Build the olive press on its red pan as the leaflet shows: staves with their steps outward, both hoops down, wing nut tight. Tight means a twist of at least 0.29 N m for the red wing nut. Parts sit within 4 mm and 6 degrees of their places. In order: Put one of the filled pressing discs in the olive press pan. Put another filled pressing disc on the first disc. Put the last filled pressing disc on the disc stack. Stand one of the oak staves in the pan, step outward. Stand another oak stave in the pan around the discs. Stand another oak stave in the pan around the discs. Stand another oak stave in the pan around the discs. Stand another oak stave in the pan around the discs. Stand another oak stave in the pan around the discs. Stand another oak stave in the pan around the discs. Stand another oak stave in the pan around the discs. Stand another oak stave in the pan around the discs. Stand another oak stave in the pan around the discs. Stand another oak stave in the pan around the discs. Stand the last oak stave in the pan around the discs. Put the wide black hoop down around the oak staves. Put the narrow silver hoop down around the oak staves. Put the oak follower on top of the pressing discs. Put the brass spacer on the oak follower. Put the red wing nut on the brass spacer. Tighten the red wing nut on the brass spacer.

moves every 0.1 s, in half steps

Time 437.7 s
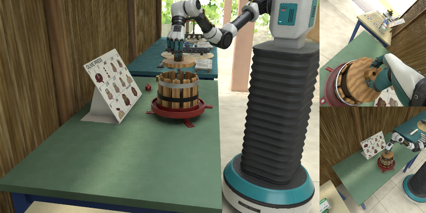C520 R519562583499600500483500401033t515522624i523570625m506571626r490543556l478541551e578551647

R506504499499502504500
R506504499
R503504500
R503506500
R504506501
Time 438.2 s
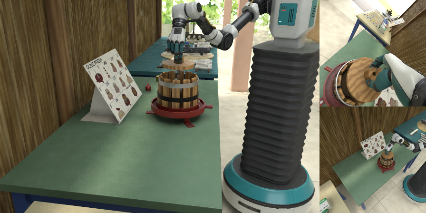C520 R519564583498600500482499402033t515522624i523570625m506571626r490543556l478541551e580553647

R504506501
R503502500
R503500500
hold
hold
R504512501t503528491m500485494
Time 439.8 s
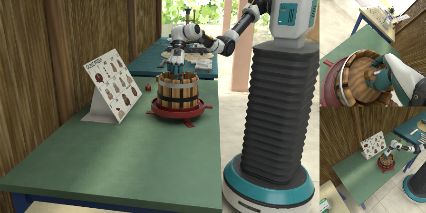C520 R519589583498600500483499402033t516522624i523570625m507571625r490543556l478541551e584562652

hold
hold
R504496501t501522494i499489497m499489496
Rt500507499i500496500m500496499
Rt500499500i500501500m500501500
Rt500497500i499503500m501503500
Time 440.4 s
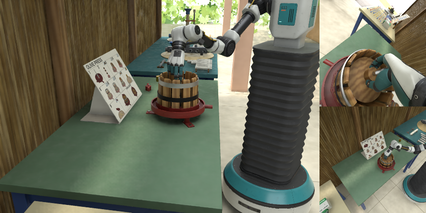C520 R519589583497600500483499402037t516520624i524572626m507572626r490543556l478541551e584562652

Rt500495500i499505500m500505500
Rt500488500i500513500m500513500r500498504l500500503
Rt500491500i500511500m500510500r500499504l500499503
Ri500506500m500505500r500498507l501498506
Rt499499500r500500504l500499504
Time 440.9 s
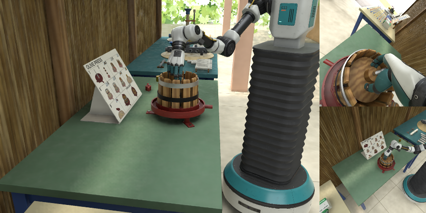C520 R519589583497600500483499402059t516510624i523584626m507584626r490541562l478540556e584562652

Rr500500504
Rt500501500r500500502l500500502
Rt500501500r500500502
hold
Rr500499501l501500501
Rr500499501
hold
R502486501r500500501
R502468501
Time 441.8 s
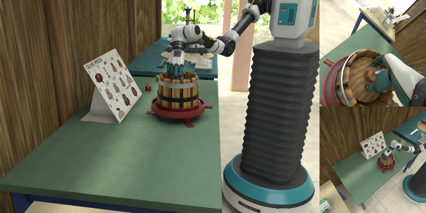C520 R519589583498600500483499402058t515510624i523583626m507583626r490540566l479539559e584562652

R503440500
R504412498
R502400501
R499408507500504500500
R490430521500512500500t500503500i500499500m499498500
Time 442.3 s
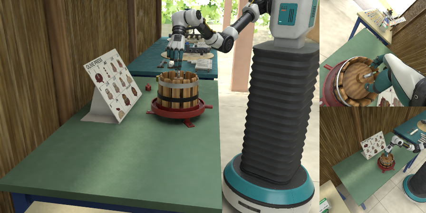C520 R519570583497600499482499402058t515510624i523583626m507583626r490540566l479540559e581556649

R478450536500522500500t500508499i500497499m499496499r500500498l500500499
R465468557500532500500t500503500i500499500m500498500r500500499l500499500
R454472574500542500500t500498500m500501500r500500501
R446474583500548500500r500500501
R442472587500552500500
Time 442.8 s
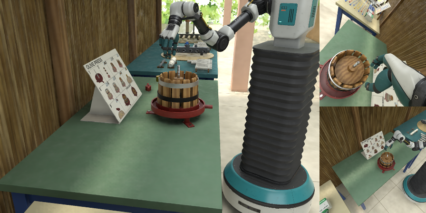C520 R509561598497600500453499412054t515512624i523582626m506582625r490540566l478539559e575556658

R441472589500554500500
R444472589500554500500
R444472589500554500500
R444470589500552500500
R442472587500552500500
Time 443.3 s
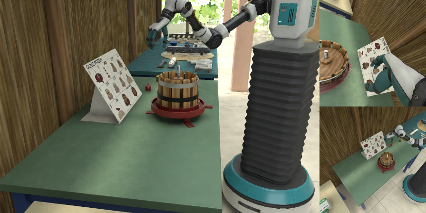C520 R494555621498600500418499442056t515512624i523582626m506582625r490540566l478539559e569553670

R441470589500554500500
R444474589500554500500
R448478590502554501500
R456486593502554501500
R466498600500556500500
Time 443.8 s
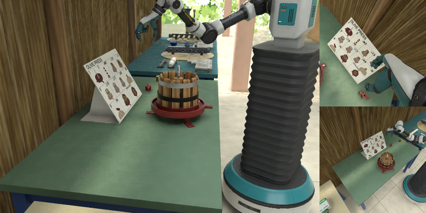C520 R479550644499600501401499487056t515511624i523582626m506582625r490540566l478539559e564547676

R482516600500554500500
R496534598500554500500
R510548597502552501500
R520556595502550501500
R527562593500546500500
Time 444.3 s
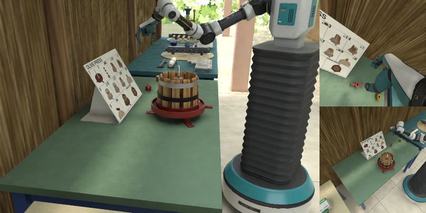C520 R478560669499600501406499533056t515511624i523582626m506582625r490540566l478539559e565551693

R529564590498546499500
R531566591500546500500
R529564590500546500500
R528564591500548500500
R528564591498548499500
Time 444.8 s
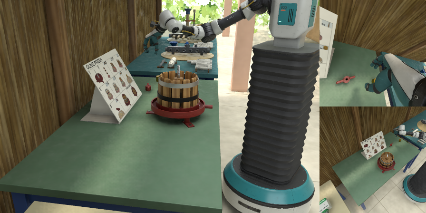C520 R485578692499600500426499568056t515511624i523582626m506582625r490540566l478539559e571551717

R529564590498546499500
R529564590500546500500
R528562588500546500500
R528564591500548500500
R526560587500546500500
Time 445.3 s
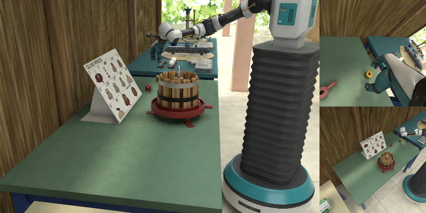C520 R491595715499600500460500591056t515511624i523582626m506582625r490540566l478539559e574545731

R527556580500542500500
R523546566500534500500
R517534548501524498500
R511518527500514500500
R508506512500508500500
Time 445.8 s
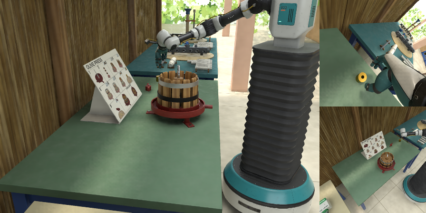C520 R495607730500600499485501599056t515511624i523582626m506582625r490540566l478539559e576546733

R506498505
hold
R503496500
hold
hold
R501512498
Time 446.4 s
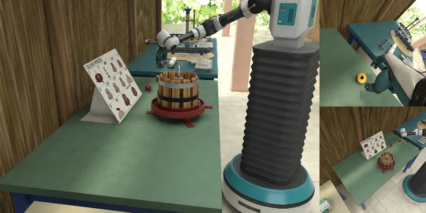C520 R496607730500600500487500599056t515511624i523582626m506582625r490540566l478539559e576546733

R500528497
R501546496
R501554496
R502550494
R503538497
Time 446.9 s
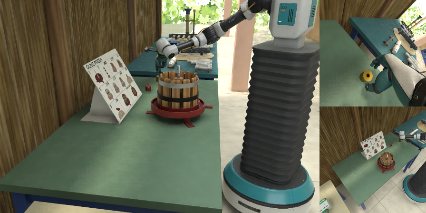C520 R495619730500600499487501599056t515511624i523582626m506582625r490540566l478539559e578557724

R501530498502500501500
R503530500
R504526498
R504520498
hold
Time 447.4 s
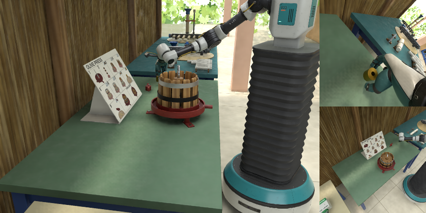C520 R495627729500600500487500599056t515511624i523582626m506582625r490540566l478539559e578561717

R503500500
hold
Rt500506500i500496500m500495500
hold
Ri500495500m500495500
Rt500504500i500495500m500495500
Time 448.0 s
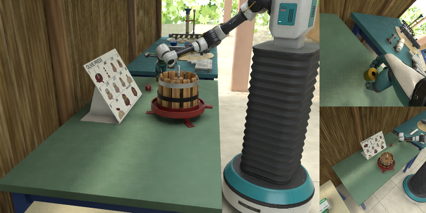C520 R495627730500600500487500599045t515517624i523577626m506577625r490540566l478539559e578561717

Rt500504500i500494500m500495500
Ri500494500m500495500
Rt500504500i500494500m500495500
Rt500504500i500494500m500495500
Rt500504500i500496500m500499500
Ri500497499m500498499
